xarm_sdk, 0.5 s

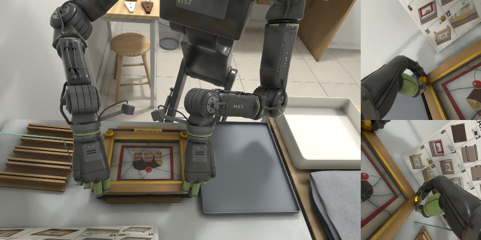R 621 -50 859, 12 -11 -99, 69 72 1, 16, tips 16 31 124, 24 64 126, 7 61 125, -10 43 56, -22 42 51. L 519 158 860, 0 0 -100, -91 -42 0, 17, tips 15 -31 124, 24 -63 125, 7 -64 125, -10 -42 56, -22 -42 51. Base. Camera 828 210 1452, -64 -20 -75, -39 92 9
right.set_servo_cartesian([621.2, -49.9, 859.5, 179.7, 9.5, 136.2])
right.set_gripper_position(144)
right.move_thumb(16.1, 31.0, 124.2)
right.move_index(23.7, 64.0, 125.6)
right.move_middle(6.5, 60.6, 124.9)
right.move_ring(-10.3, 42.6, 55.9)
right.move_little(-21.8, 41.9, 51.0)
left.set_servo_cartesian([518.9, 157.8, 859.8, 179.9, -0.2, -64.9])
left.set_gripper_position(151)
left.move_thumb(14.9, -31.2, 124.4)
left.move_index(23.5, -62.5, 125.1)
left.move_middle(6.5, -64.0, 125.1)
left.move_ring(-9.8, -42.4, 55.9)
left.move_little(-21.8, -41.7, 50.8)
base.move(0.0, 0.0, 0.0)

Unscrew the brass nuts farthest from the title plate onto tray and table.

right.set_servo_cartesian([620.1, -49.5, 858.4, 180.2, 9.3, 110.7])
right.set_gripper_position(215)
right.move_thumb(15.9, 29.1, 124.0)
right.move_index(23.8, 65.6, 125.4)
right.move_middle(6.5, 63.6, 124.8)
right.move_ring(-10.2, 40.8, 61.0)
right.move_little(-21.1, 40.4, 55.0)
left.set_servo_cartesian([518.7, 159.3, 858.8, 180.0, -0.3, -90.7])
left.set_gripper_position(229)
left.move_thumb(14.9, -29.6, 124.2)
left.move_index(23.8, -65.9, 125.2)
left.move_middle(6.6, -66.8, 125.3)
left.move_ring(-9.9, -41.5, 60.8)
left.move_little(-21.1, -40.3, 55.2)
